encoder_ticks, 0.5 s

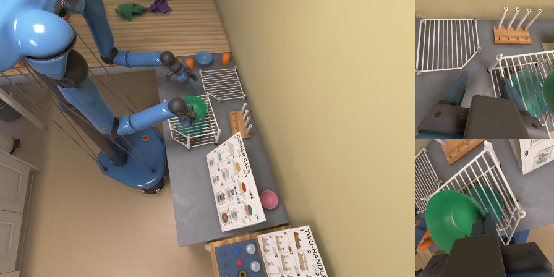R joints -3 -4 121 12 -98 19, 455 -147 1020, 29 23 -93, -17 -94 -28, 6. L joints -17 -10 116 -5 -66 7, 496 104 998, 63 -12 -77, -18 -98 0, 67. Torso joints 818. Base. Camera 403 -724 1997, 11 43 -90, 99 -11 7
2011,2001,3425,2188,927,2268,6,1852,1932,3369,1993,1295,2129,67,818,0,0,2048

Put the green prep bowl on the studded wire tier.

2009,1995,3389,2186,963,2262,0,1852,1932,3369,1993,1295,2129,67,818,0,0,2048
